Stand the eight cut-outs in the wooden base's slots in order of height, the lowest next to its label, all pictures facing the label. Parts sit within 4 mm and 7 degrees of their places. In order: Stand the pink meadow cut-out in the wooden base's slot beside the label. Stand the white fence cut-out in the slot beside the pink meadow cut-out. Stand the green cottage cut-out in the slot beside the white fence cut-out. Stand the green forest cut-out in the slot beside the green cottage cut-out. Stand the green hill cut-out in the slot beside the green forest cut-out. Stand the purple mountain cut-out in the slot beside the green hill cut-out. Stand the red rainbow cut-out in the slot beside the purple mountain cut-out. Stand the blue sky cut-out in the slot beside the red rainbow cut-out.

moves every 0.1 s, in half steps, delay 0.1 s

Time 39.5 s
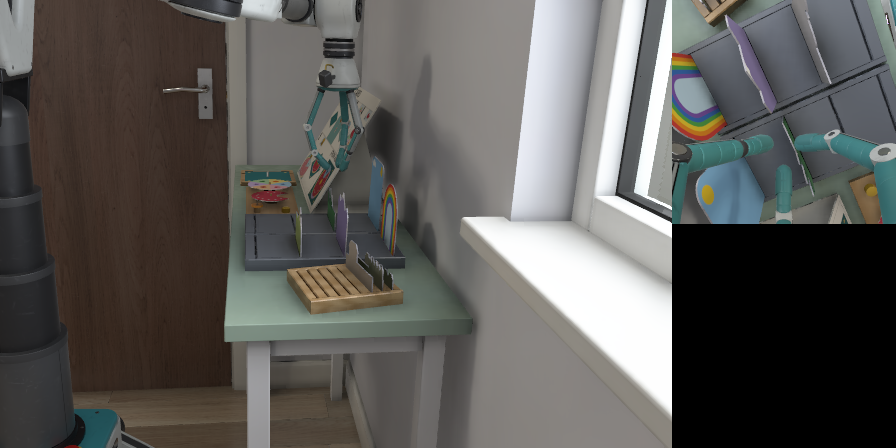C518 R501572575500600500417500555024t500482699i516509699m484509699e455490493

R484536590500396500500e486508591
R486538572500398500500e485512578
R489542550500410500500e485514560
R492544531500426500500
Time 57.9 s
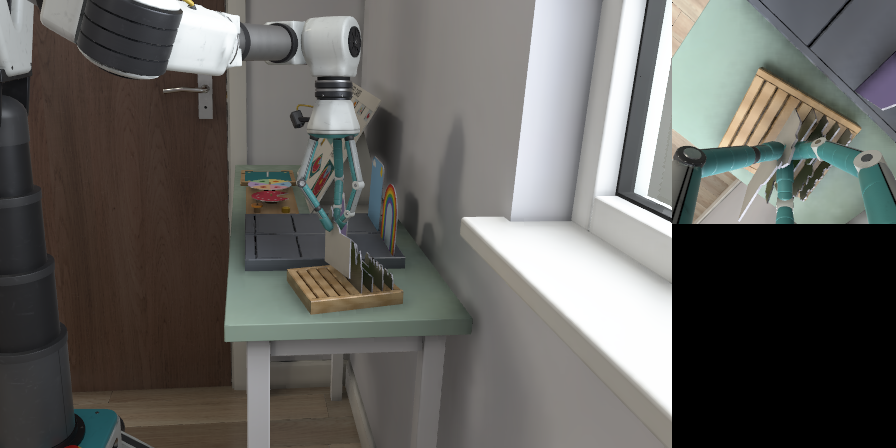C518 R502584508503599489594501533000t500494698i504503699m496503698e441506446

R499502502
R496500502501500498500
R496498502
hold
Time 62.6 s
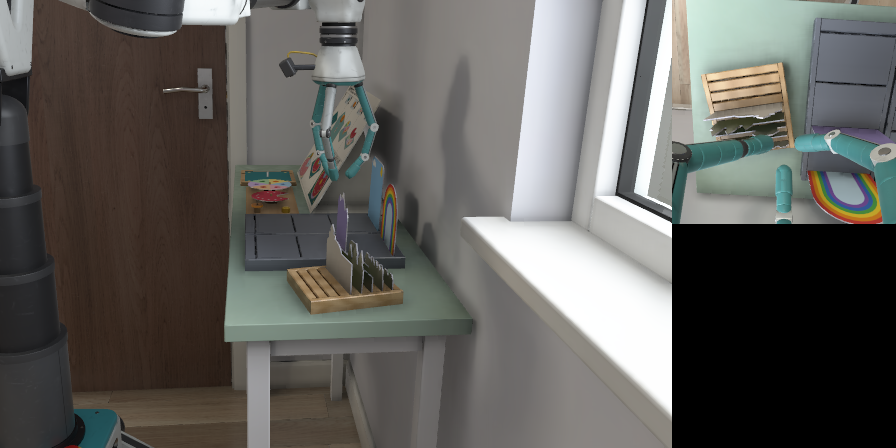C518 R503562521502600500510499599024t500482699i516509699m484509699e446492448

R502500570499392502500e524488551
R502504570499392502500e523490553
R503508569499394502500e520492554
R502512566499394502500e519494555
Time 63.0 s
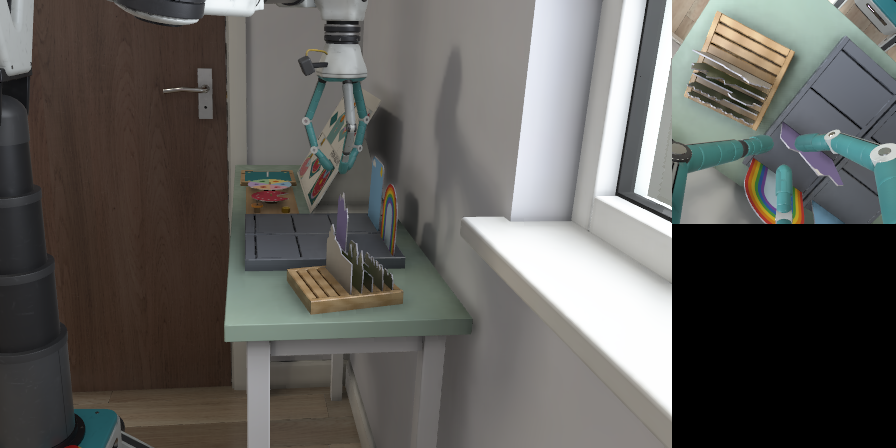C518 R504562531501600500458500591024t500482699i516509699m484509699e450490457

R502516563499394502500e516498556
R501520560500392500500e514498552
R501524553500392500500
R501530543500394500500
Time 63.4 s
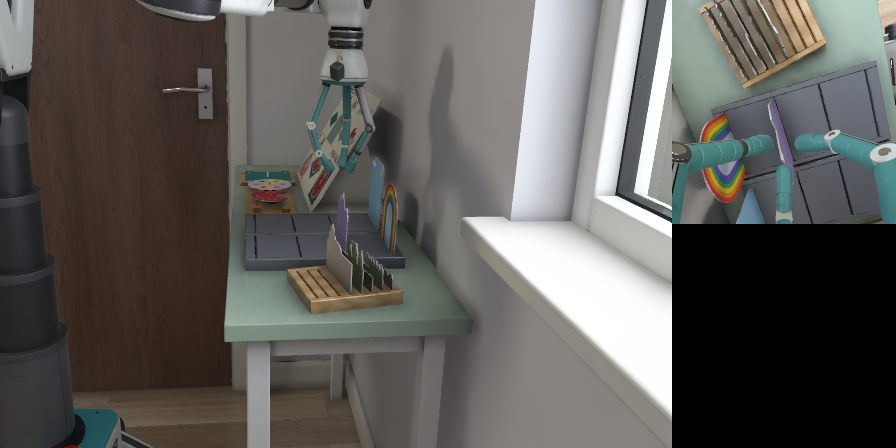C518 R504566541500600500413500550024t500482699i516509699m484509699e453490466

R500534533500402500500
R498540522501414498500
R499544513501436498500
R497548505
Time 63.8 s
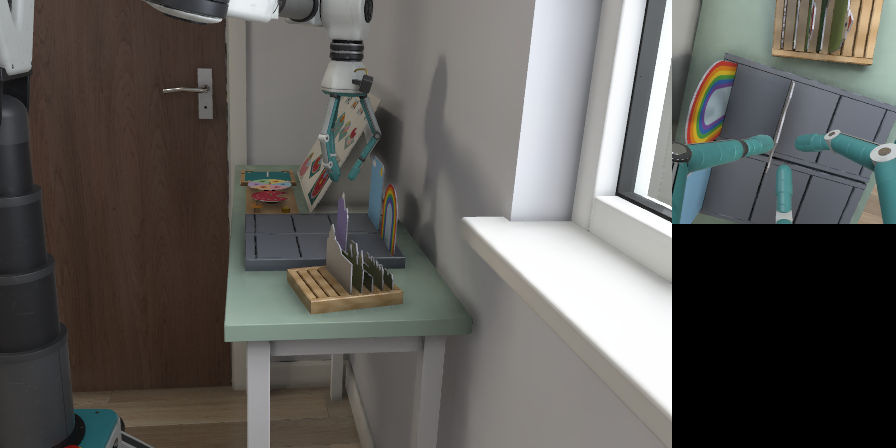C518 R504572546499600500400499498024t500482699i516509699m484509699e453492471

R498550503
R499550502
R499546502
R497538501
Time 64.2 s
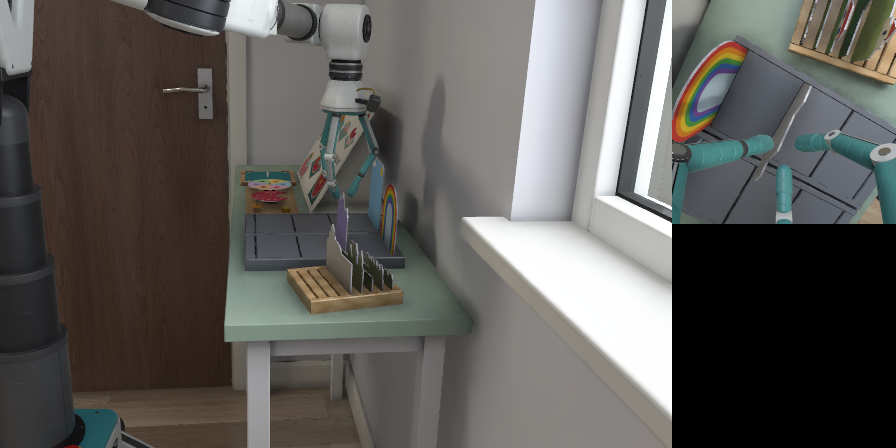C518 R504580547500600500401500487024t500482699i516509699m484509699e452496472

R497528501
R499518502
R501510503
hold
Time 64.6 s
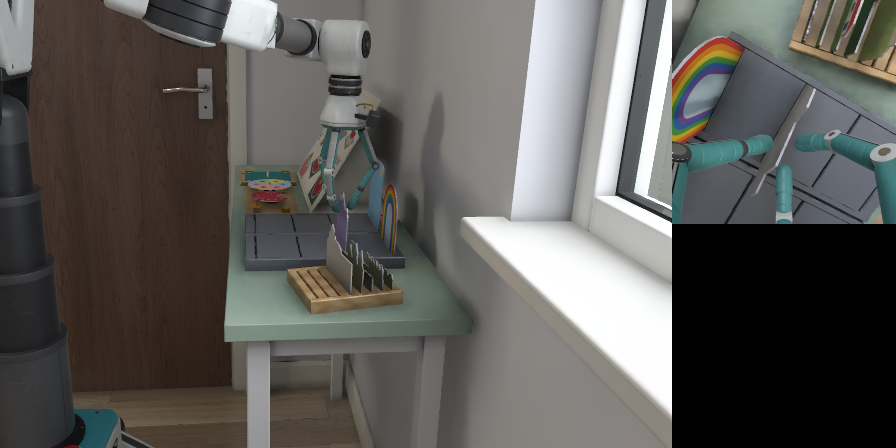C518 R505585547500600500401500487024t500482699i516509699m484509699e452498473

hold
hold
hold
Rt500504500i496498500m504498500
hold
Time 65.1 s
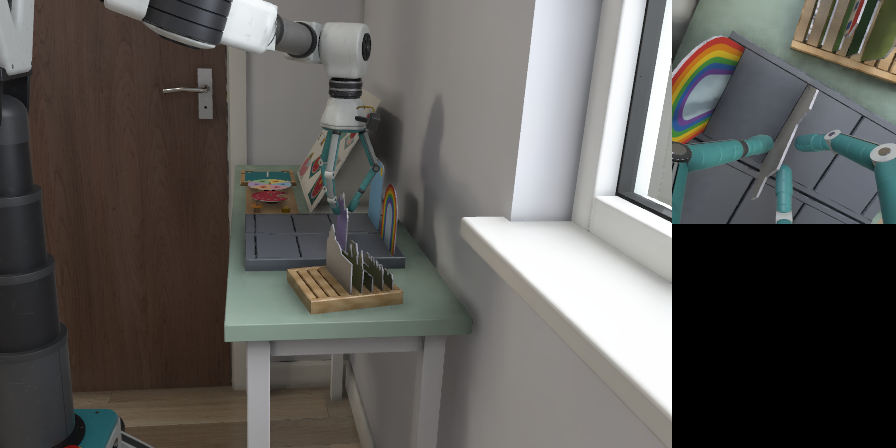C518 R505586547500600500401500487022t500483699i515509699m485509699e452498473

Rt500504500i496498500m504498500
Rt500504500i496498500m504497500
Rt500504500i496498500m504497500
Rt500504500i496497500m504498500
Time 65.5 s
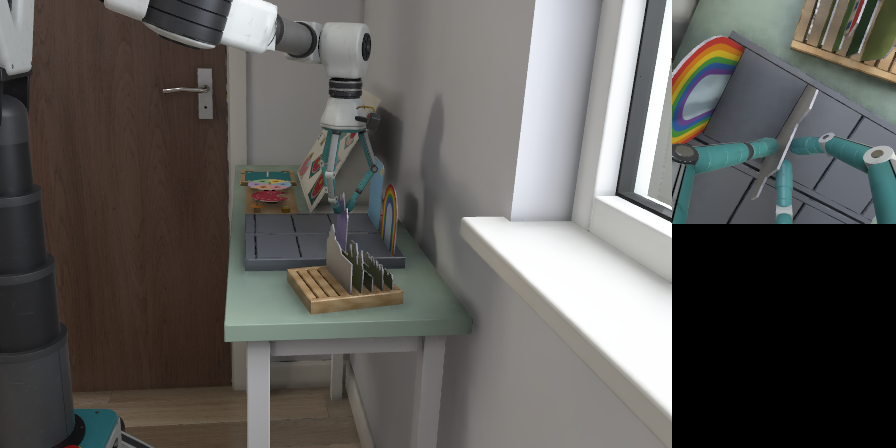C518 R505586547500600500401500487009t500489699i509506699m491505699e452498473

Rt500504500i496497500m504498500
Rt500504500i496497500m504498500
R499492502t500499500i496497500m504497500
R499484502t500501499i499499499m501499499
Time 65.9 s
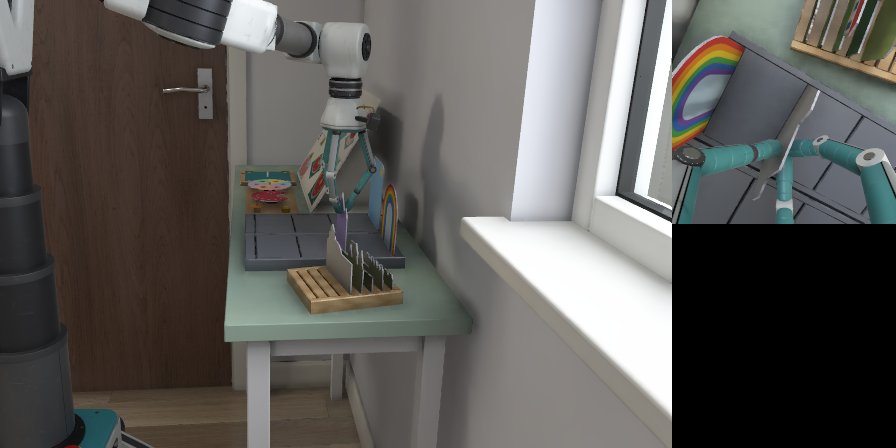C518 R505585547500600500401500487003t500491700i506504700m494504700e452498473

R499472502t500510496i490494495m510494495
R498460503t500518493i480489489m520488489e506476494
R497454501500508500500t500522491i474484486m526484486
R496452500500524500500
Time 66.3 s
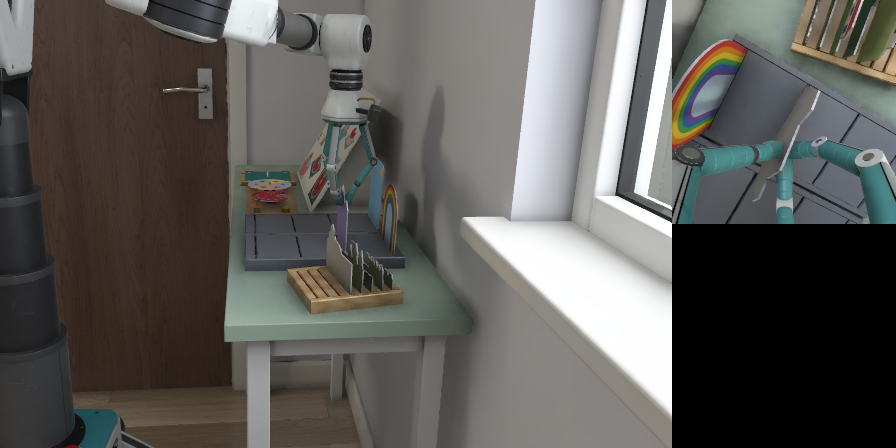C518 R505580547500600500401500488000t500493698i504503698m496503698e453495472

R495452492500548500500i475485487
R495452482498570499500
R491452470497586501500
R488450459497594501500
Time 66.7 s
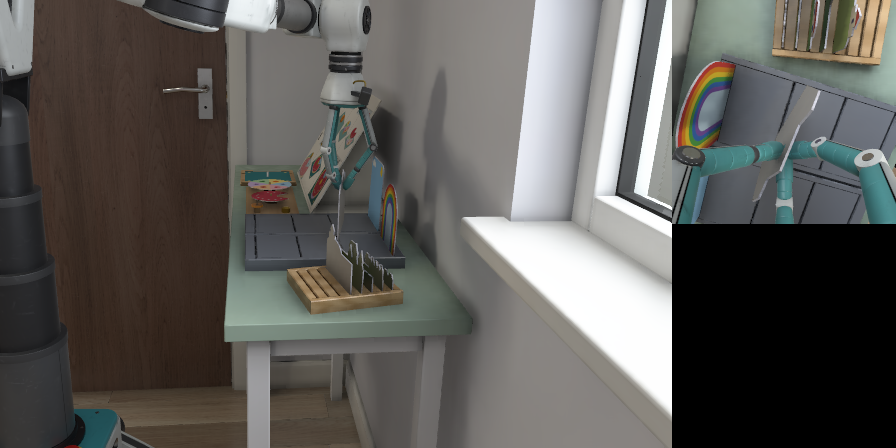C518 R504573544500600500402500522000t500494698i504503698m496503698e453493468

R485450450498598499500e490486449
R481452440497600498500
R481454433497600498500
R482456429497600498500
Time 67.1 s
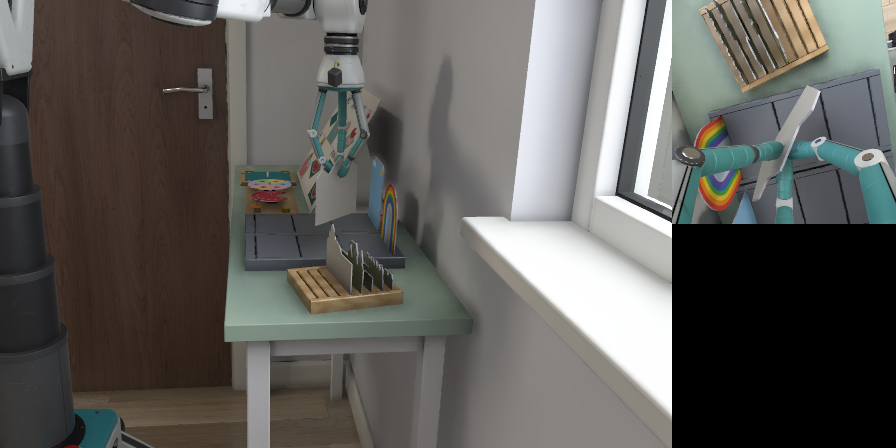C518 R502565535501600499429502571000t500494698i504503698m496503698e451491459

R481458426495600497500
R481462423495600497500
R481466423496600495500e477492440
R481472423496600495500e472494437
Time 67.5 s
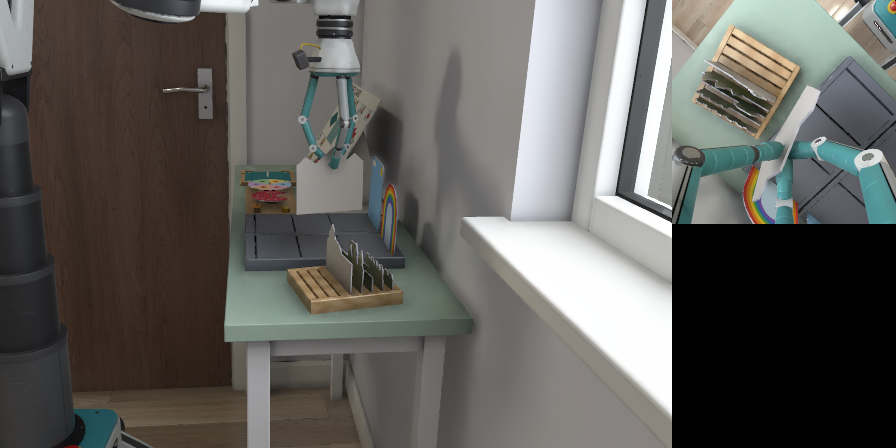C518 R500559522502600496479504598000t500494698i504503698m496503698e447490448

R483480427497600493500e472496441
R485488428497600493500
R489498433497600493500
R491510440497600493500
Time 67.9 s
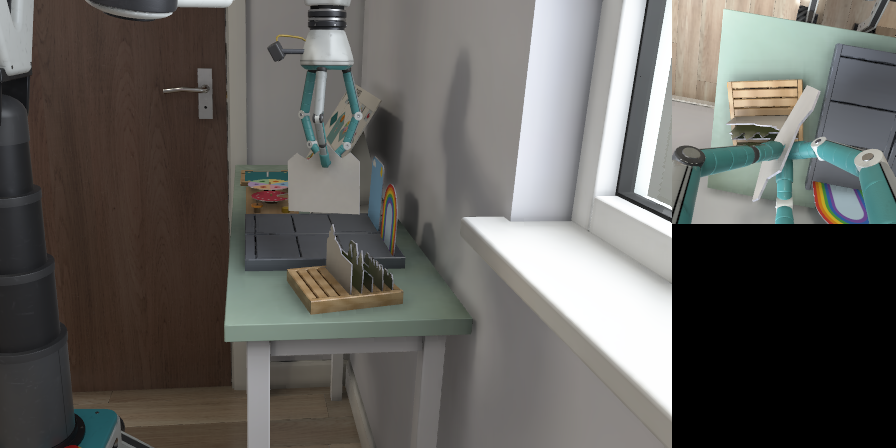C518 R497557509503600494536505593000t500494698i504503698m496503698e442490439

R496530447498600492500
R501552458498600492500
R506574468500592493500
R511590483502578494500
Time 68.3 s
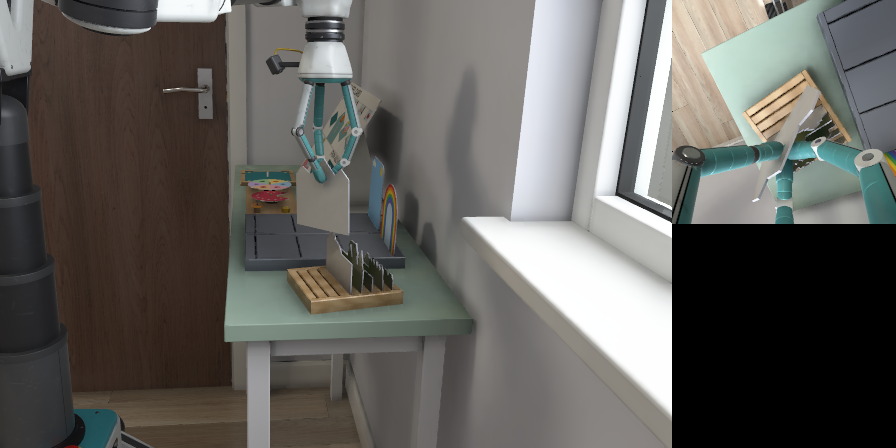C518 R498564501502600492580503560000t500494698i504503698m496503698e438495436

R513592494502560494500e490542508
R513580501500540496500
R509556504500524496500
R505532503
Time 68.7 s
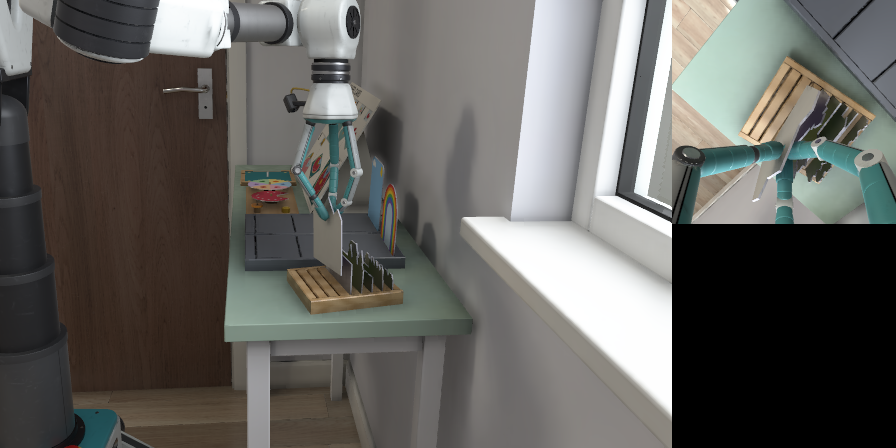C518 R500578500502600492594501535000t500494698i504503698m496503698e437502438

hold
hold
hold
hold
hold
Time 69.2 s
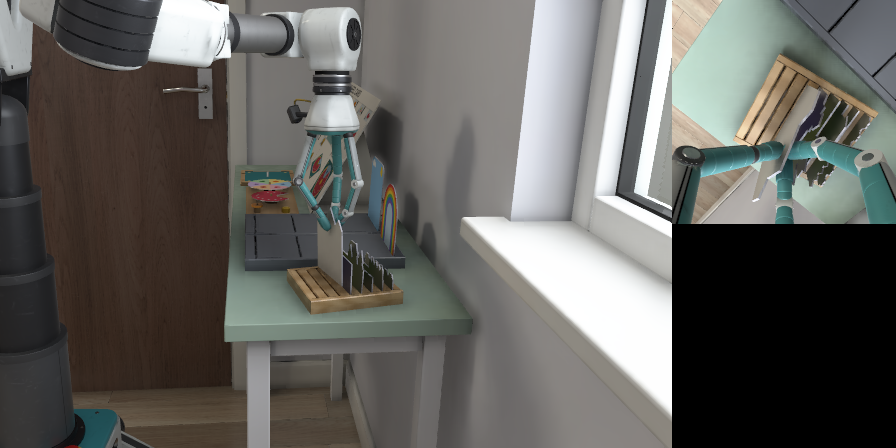C518 R501580500503600492594500533000t500494698i504503698m496503698e437502438

R497500501502500501500
R497504501
R497508501
R497510501
R498512503
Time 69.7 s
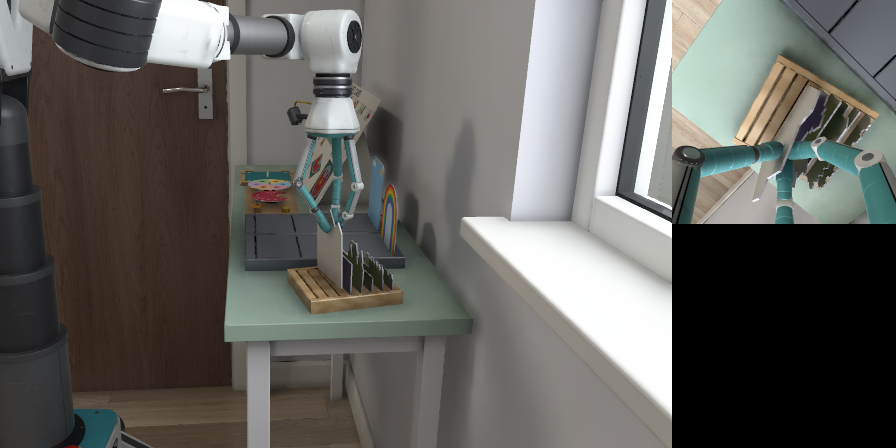C518 R501581500502600493594500533000t500494698i504503698m496503698e437503438

R495510508
R494506513
R495506508504500500500
R498506499509500504500
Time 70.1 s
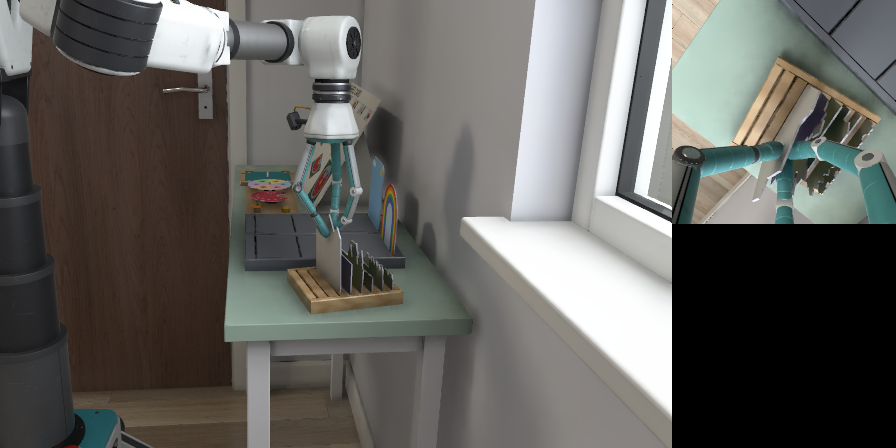C518 R500583501502600494594500533000t500494698i504503698m496503698e437504438

R502510489512500503500
R504510486514500504500
R502510489
R499506494
